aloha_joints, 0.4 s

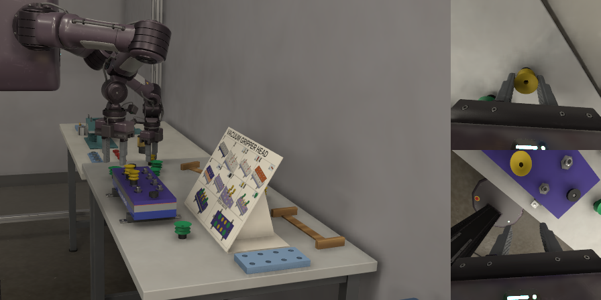R joints 87 36 -113 131 -73 -18 137, 286 -117 193, 0 0 -100, 71 -70 0, 47. L joints 67 33 -127 25 -45 31 -123, 544 489 33, 0 0 -100, 71 71 0, 36. Torso joints 930. Base. Camera -5 -1803 640, 35 91 -23, 94 -35 4
[1.176, 0.569, -2.223, 0.434, -0.789, 0.547, -2.142, 0.33, 1.527, 0.637, -1.969, 2.292, -1.267, -0.307, 2.396, 0.43, 0.930, 0.000, 0.000, 0.000]

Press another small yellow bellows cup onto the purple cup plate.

[1.343, 0.757, -2.129, 0.810, -0.903, 0.331, -2.138, 0.23, 1.527, 0.638, -1.969, 2.293, -1.267, -0.308, 2.397, 0.43, 0.930, 0.000, 0.000, 0.000]
